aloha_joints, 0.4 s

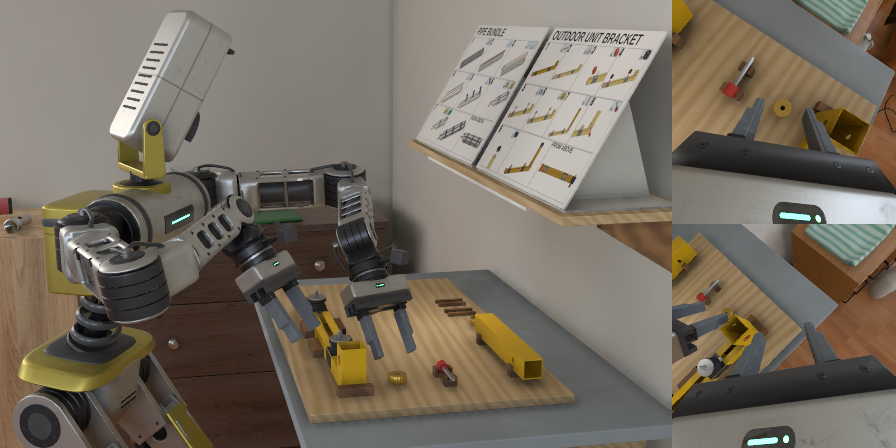R joints 90 51 -80 140 -119 100 92, 398 -174 946, 60 -8 -80, -14 -99 0, 56. L joints 93 24 -99 99 -110 52 39, 513 -30 874, 42 -41 -81, -70 -72 0, 54. Torso joints 318. Base. Camera 861 -1573 1431, -27 94 -21, 96 28 -1
[1.626, 0.415, -1.735, 1.722, -1.928, 0.903, 0.688, 0.49, 1.578, 0.894, -1.393, 2.447, -2.076, 1.738, 1.608, 0.51, 0.318, 0.000, 0.000, 0.000]

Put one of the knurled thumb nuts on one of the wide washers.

[1.565, 0.381, -1.757, 1.668, -1.988, 0.862, 0.694, 0.49, 1.579, 0.894, -1.392, 2.447, -2.076, 1.739, 1.608, 0.51, 0.319, 0.000, 0.000, 0.001]
